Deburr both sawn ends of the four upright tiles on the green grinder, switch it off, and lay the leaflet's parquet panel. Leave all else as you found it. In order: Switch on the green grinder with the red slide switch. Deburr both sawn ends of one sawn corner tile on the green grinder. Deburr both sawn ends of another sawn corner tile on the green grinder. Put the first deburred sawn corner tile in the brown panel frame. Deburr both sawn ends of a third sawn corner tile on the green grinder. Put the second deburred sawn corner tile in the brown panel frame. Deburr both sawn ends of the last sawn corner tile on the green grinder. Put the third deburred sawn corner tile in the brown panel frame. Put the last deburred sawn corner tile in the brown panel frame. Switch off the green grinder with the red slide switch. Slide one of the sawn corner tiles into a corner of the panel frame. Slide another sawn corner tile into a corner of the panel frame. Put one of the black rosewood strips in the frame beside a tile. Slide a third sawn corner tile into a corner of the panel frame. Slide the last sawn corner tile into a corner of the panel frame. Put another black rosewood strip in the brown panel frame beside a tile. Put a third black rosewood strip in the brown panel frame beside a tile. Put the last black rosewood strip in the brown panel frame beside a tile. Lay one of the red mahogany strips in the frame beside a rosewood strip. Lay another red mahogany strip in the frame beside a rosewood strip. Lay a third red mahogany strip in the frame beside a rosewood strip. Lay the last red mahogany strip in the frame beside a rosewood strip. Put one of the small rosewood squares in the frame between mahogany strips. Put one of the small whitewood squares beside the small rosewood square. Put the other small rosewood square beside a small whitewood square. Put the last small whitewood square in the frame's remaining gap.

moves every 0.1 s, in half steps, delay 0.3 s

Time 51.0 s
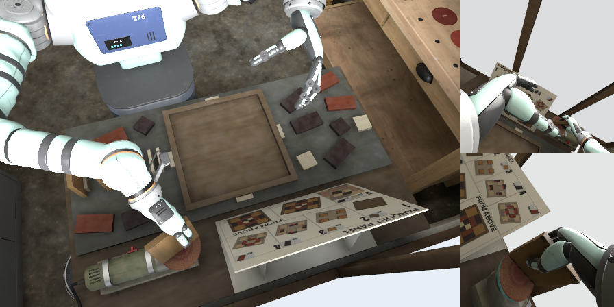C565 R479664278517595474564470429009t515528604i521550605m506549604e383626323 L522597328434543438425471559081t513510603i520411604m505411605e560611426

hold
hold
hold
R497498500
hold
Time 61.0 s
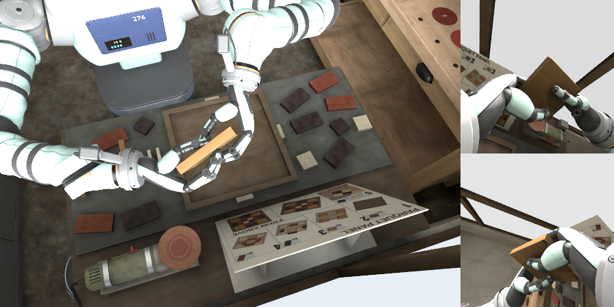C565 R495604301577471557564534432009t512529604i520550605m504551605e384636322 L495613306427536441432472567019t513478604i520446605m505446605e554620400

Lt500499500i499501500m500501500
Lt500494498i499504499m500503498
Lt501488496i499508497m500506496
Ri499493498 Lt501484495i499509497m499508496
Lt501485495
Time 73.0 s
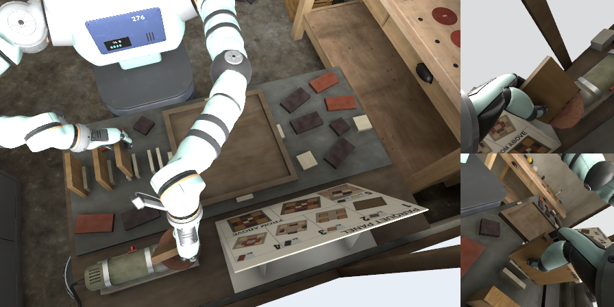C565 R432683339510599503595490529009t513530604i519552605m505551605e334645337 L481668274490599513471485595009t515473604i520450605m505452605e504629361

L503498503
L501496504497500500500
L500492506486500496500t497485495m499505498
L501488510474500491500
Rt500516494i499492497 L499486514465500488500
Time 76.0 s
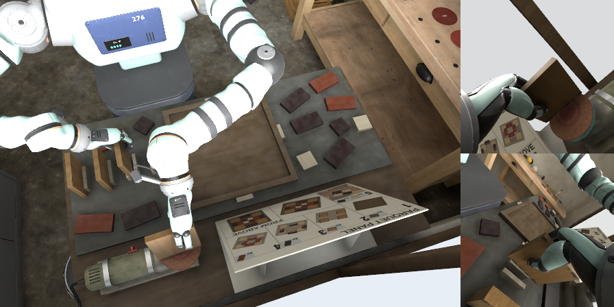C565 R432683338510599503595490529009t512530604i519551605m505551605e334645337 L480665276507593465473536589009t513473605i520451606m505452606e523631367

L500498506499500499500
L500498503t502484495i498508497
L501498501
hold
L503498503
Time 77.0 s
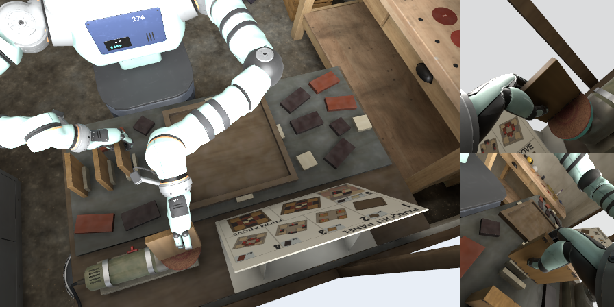C565 R432683338510599503595490529009t512530604i519551605m505551605e334645337 L480666276510593464473537589009t513473605i520451606m505452606e522633367

hold
Rt501515495m500491496 L500498503
L500498503
hold
L503498503
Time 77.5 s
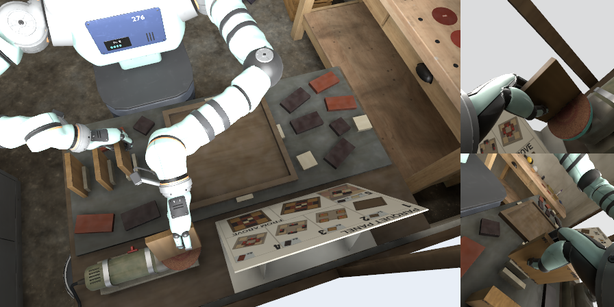C565 R432683338510599503595490529009t512530604i519551605m505551605e334645337 L480667276510593464473537589009t513473605i520451606m505452606e522633367

Lt500484494m499506497
L501498501
Rt502516494 L501492501
L501478501
L501470501
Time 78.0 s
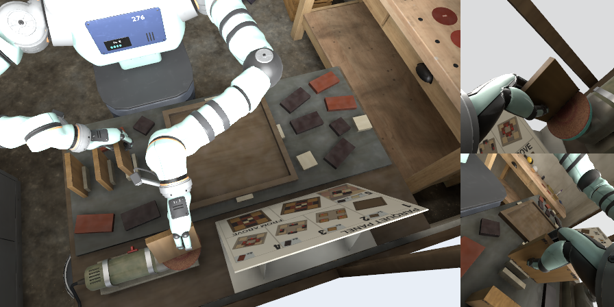C565 R432683338510599503595490529009t512529605i519551604m506551605e334645337 L480667276510593464473537589009t513473605i520451606m505452605e522633367

L503474500
L503480500
hold
hold
hold
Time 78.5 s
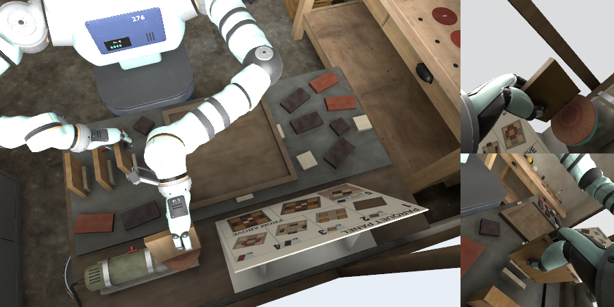C565 R432683338510599503595490529009t513529605i519551604m506551605e334645337 L480663275509593464473537589009t512473604i520451606m504452605e522631367

hold
hold
hold
hold
L500502506501500501500
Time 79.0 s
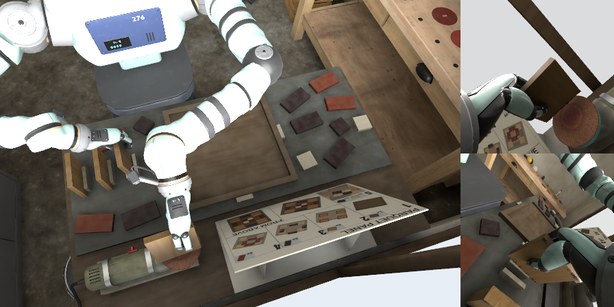C565 R432683338510599503595490529009t513529605i519551604m506551605e334645337 L480662275510593464473537589009t512473604i520451606m504452605e522631367

L501508507
L501510507504500502500
L500508508
L498504510504500502500
L501502510
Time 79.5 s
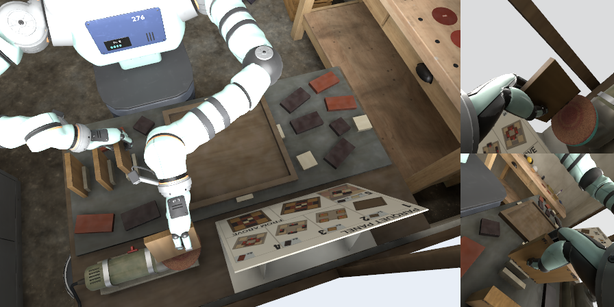C565 R432683338510599503595490529009t513529605i519551604m506551605e334645337 L480664275509593465473536589009t512473604i520451606m504452605e522632367

hold
L501498504
L501498504
L501500504
hold
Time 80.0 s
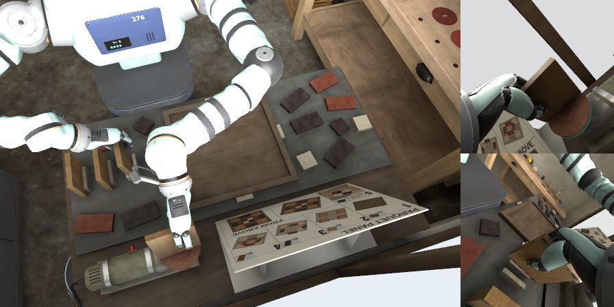C565 R432683338510599503595490529009t513529605i519551604m506551605e334645337 L480666277508594467472534590009t512473604i520451606m504452605e522632367

hold
L501498501
hold
hold
L501498504
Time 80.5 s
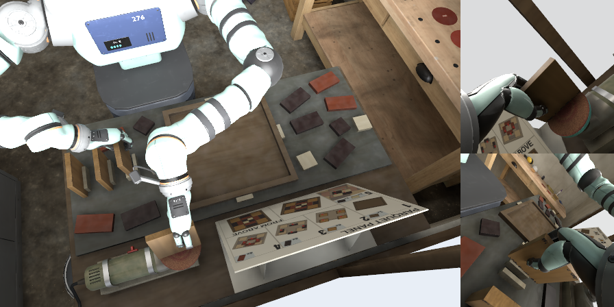C565 R432683338510599503595490529009t513529605i519551604m506551605e334645337 L480666277508594467472534590009t512473604i520451606m504452605e522633367

hold
L501498501
L501498501
hold
L501498504
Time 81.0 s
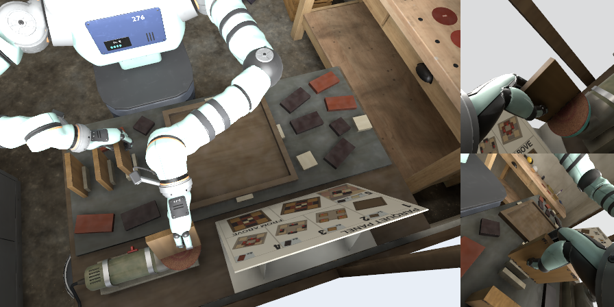C565 R432683338510599503595490529009t513529605i519551604m506551605e334645337 L480667276508594467472534590009t512473604i520451606m504452605e522633367

L501494504
L501482501
L503472500
L503472500
L501478499500500500500
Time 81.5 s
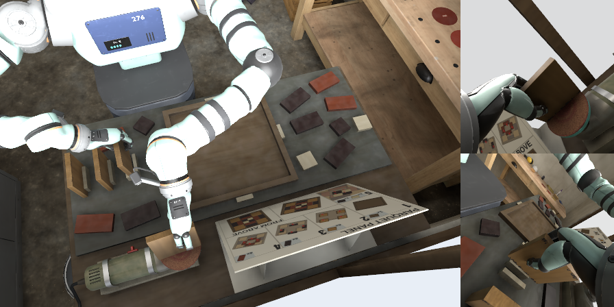C565 R432683338510599503595490529009t513529605i519551604m506551605e334645337 L480667276508594467472534590009t512473604i520451606m504452605e522633367

L501486501
hold
L501496504500500500500
hold
hold
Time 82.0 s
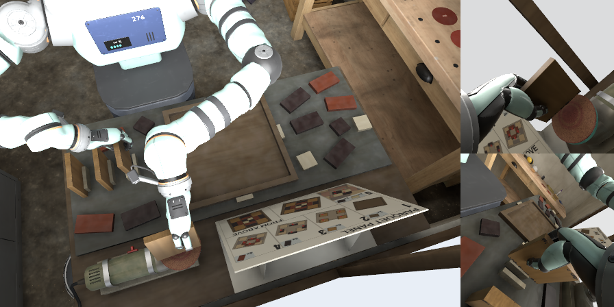C565 R432683338510599503595490529009t513529605i519551604m506551605e334645337 L480662276508594468472533590009t512473604i520451606m504452605e521630367

hold
Rt503516495i499493498m499490496
hold
L501502504
L501508504
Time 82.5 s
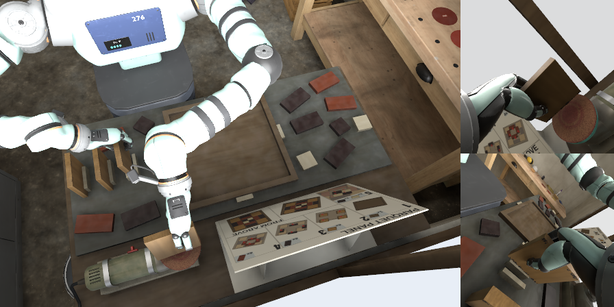C565 R432683338510599503595490529009t513529605i519551604m506551605e334645337 L480662276508594468472533590009t512473604i520451606m504452605e521630367

Rt500517494m499492496 L501514504
L500514506t500485495m501506498
L500508506
L501502507
hold
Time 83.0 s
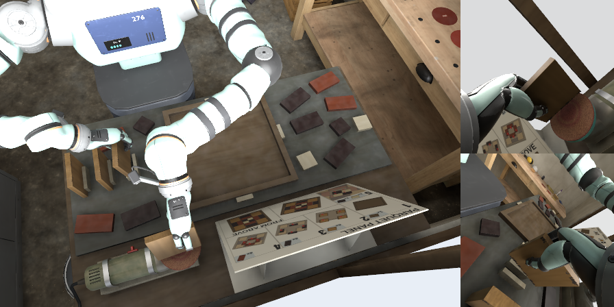C565 R432683338510599503595490529009t514529605i520551605m505550605e334645337 L480665276508594468472533590009t512473604i520451606m504452605e522632367

L500498506t502485495m499508496
L501500504
hold
L501498501
L501498501
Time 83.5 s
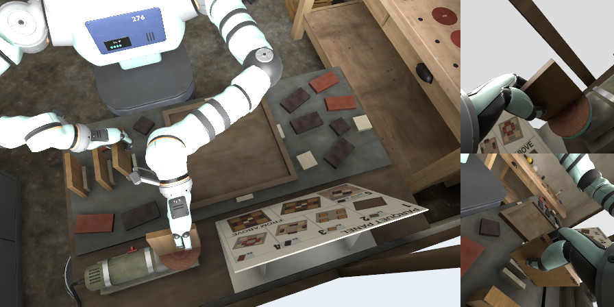C565 R432683338510599503595490529009t514529605i520551605m505550605e334645337 L480666276508594468472533590009t511473604i520452605m506451606e522633367

Rt499517494
L501500504
hold
L501498501
L501500501
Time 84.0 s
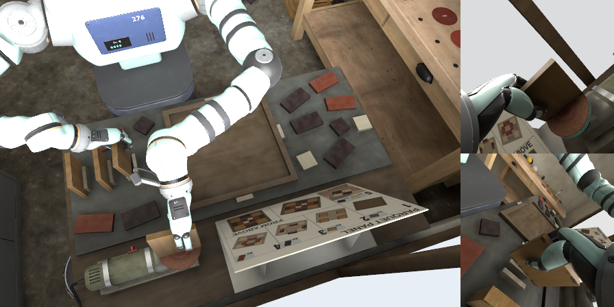C565 R432683338510599503595490529009t514529605i519551605m505550605e334645337 L480667276508594468472533590009t511473604i520452605m505451606e522633367

Lt503485495
L501500501
L501502501t501484495m500505498
L501502501
L501500501t498484494i499510496
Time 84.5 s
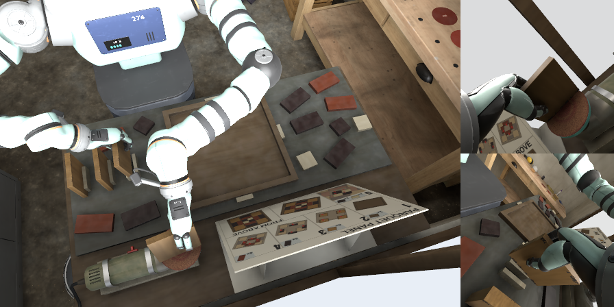C565 R432683339510599503595490529009t513529605i519551605m505550605e334645337 L480667276508594468472533590009t514473604i520451606m505452605e522634367

L501488501
L501476501
L503472500i498508497
L503476500m499507497
L501484501500500500500
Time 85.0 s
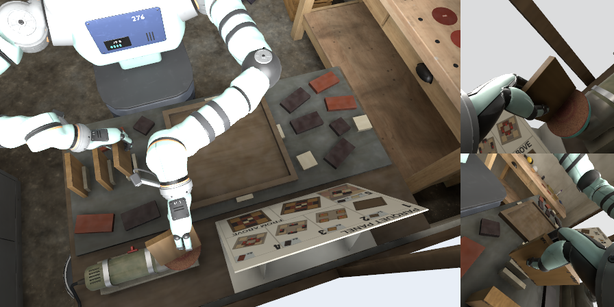C565 R432683338510599503595490529009t513529605i519551605m505550605e334645336 L480666276508594468472533590009t512473604i521452605m506451606e521633367

hold
hold
hold
Rt499517494m500493497
L501494504t503485495
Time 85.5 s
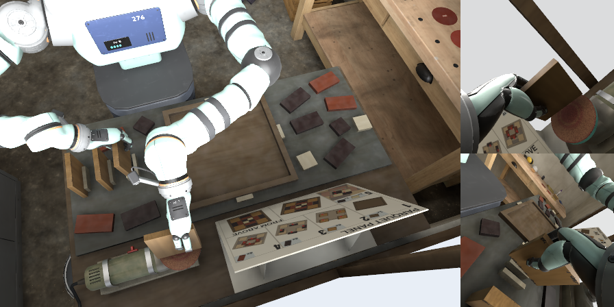C565 R432683339510599503595490529009t513529605i519551605m505550605e334645337 L480663275508594468472533590009t511473604i521452605m505451606e521632366

hold
hold
hold
hold
hold
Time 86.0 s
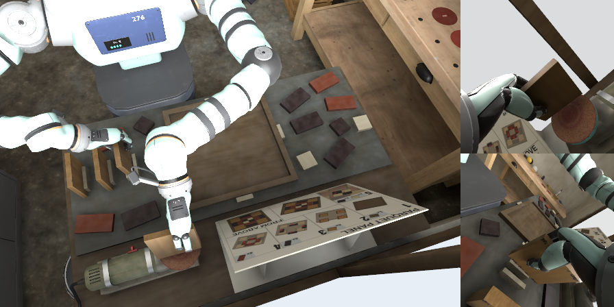C565 R432683338510599503595490529009t512529605i519551605m505551606e334645337 L480663275508594468472533590009t512473604i521452605m505451606e521631366

hold
hold
hold
hold
Lt504485495m500508496
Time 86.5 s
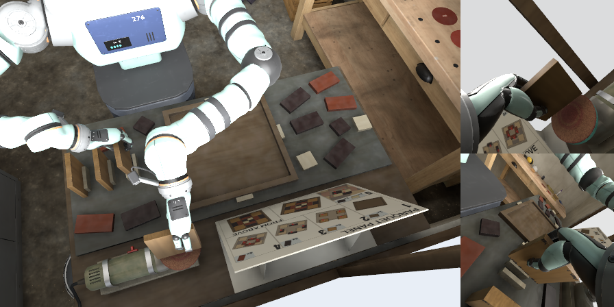C565 R432683338510599503595490529009t512529605i519551605m505551606e334645337 L480663275508594468472533590009t512473604i521452605m505451606e521631366

hold
hold
hold
hold
hold
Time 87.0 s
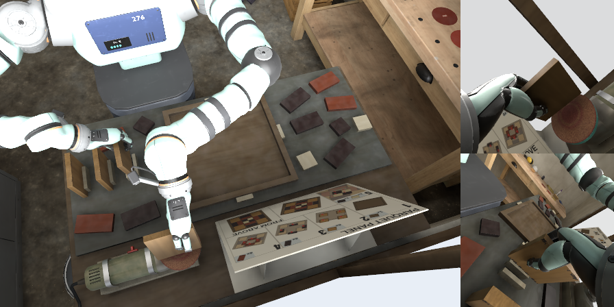C565 R432683338510599503595490529009t512529605i519551605m505551606e334645337 L480663275508594468472533590009t513473604i521452605m506451605e521631366

hold
hold
hold
hold
hold
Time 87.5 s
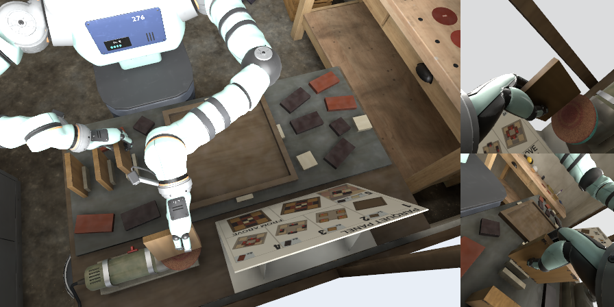C565 R432683338510599503595490529009t512529605i519551605m505551606e334645337 L480663275508594468472533590009t513473604i521452605m506451605e521631366

hold
L509488510
L519482521
L540486542501502501500
Rt502517494m500491496 L562492563507508502500
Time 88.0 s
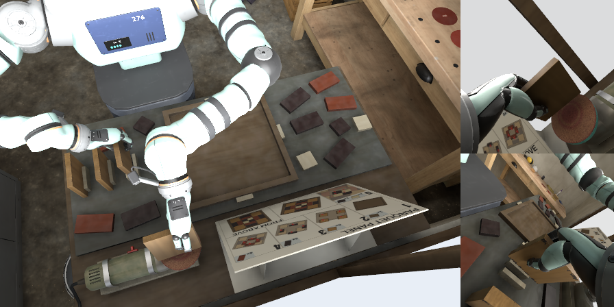C565 R432683338510599503595490529009t512529605i519551605m505551606e334645337 L480663275508594468472533590009t513473604i521452605m506451605e521631366

L575498575515522505500
L581502578525540507500
L582510577531554510500
L581514575529562512500
L579520574523566511500
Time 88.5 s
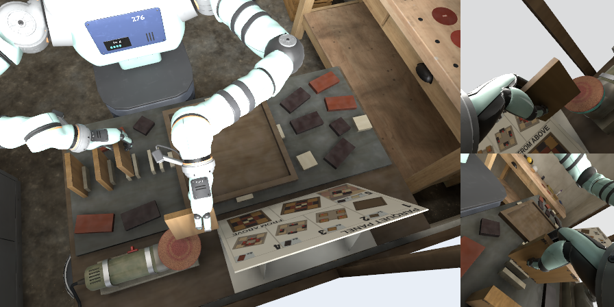C565 R432683338510599503595490529009t512529605i519551605m506551605e334645337 L495661290503597475483525595009t513473604i521452605m506451605e542630381

L577524574518568511500
L575528572512568511500
L574530574505568509500
L574532576498566504500
L574532576494566500500
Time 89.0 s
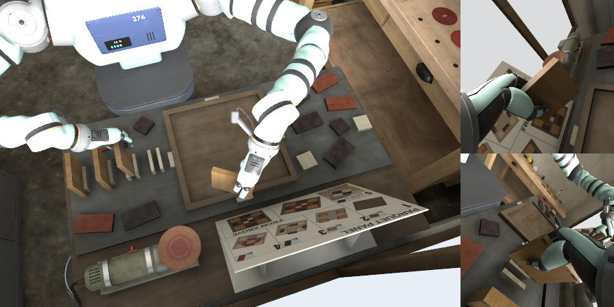C565 R432683339510599503595490529009t512529605i520551605m506551605e334645337 L513667309488599498534506594009t513473604i521451605m506452605e556634398

L571534576492564494500
L568538573489560491500
L556550563491546490500
L541562546493528493500
L523554528497514497500
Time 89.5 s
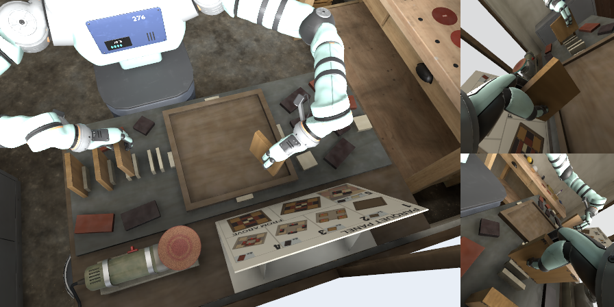C565 R432683339510599503595490529009t512529605i520551605m506551605e334645337 L535677331490599502585508552009t513473604i521451605m506452605e562643413

L506538513500506497500
L500516503
L499502501
hold
hold
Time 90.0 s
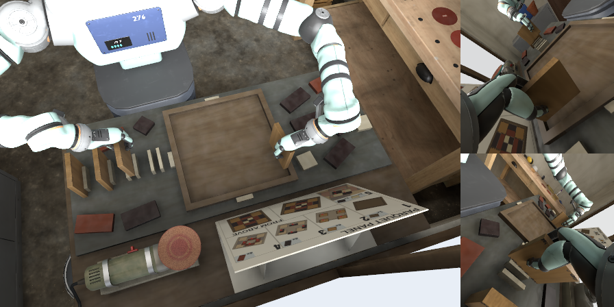C565 R432683339509600503595490529009t512529605i520551605m506551605e334645336 L543691339494600499594506534009t513473604i521451605m506452605e562649417

hold
hold
L497496503
L496496501
hold
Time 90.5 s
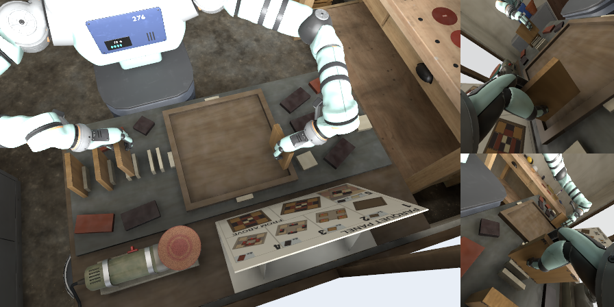C565 R432683339509600503595490529009t512529605i520551605m506551605e334645336 L543691339495600500594505534009t513473604i521451605m506452605e562649417

hold
hold
hold
hold
hold
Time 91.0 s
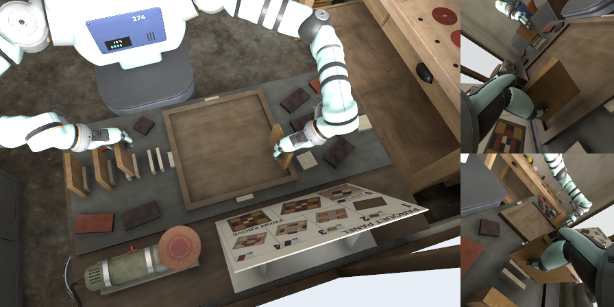C565 R432683339509600503595490529009t512529605i520551605m506551605e334645336 L543691339495600500594505534009t513473604i521451605m506452605e562649417

R499480501
R499456501
R501426499
R509404489500502500500
R530410462500510503500
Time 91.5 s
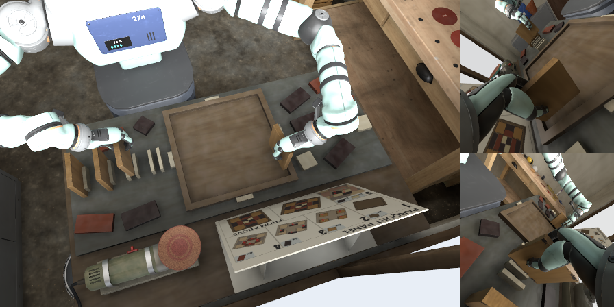C565 R432680338510599503595490529009t512529605i520551605m506551605e334642336 L543691339495600500594505534009t513473604i521451605m506452605e562649417

R553430436501522504500
R567460419501536507500
R573484411498546510500
R573496408497552511500
R573498408497552511500
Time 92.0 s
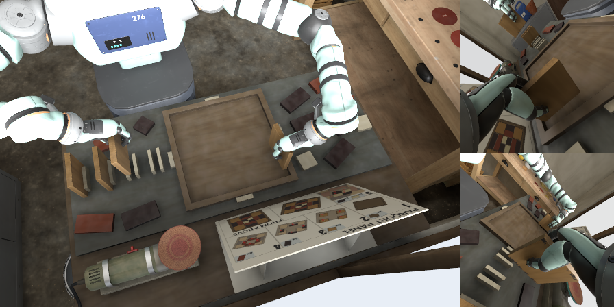C565 R441660328507600503598493518009t512529605i520551605m506551605e347631329 L543691339495600500594505534009t513473604i521451605m506452605e562649417

R575498406497552511500
R575498406497552511500
R575498406497554511500
R575498406495554512500
R572500409495550512500
